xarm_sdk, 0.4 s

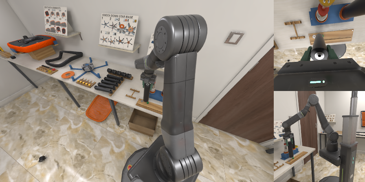R 333 421 207, 0 0 -100, 38 -93 0, 51. Base. Camera -115 63 744, 47 51 -72, 73 -68 0
arm.set_servo_cartesian([332.9, 421.3, 206.8, 179.9, 0.0, 22.3])
arm.set_gripper_position(397)
base.move(0.0, 0.0, 0.0)

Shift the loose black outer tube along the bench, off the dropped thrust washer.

arm.set_servo_cartesian([360.4, 357.2, 191.0, 179.8, 0.1, 22.2])
arm.set_gripper_position(309)
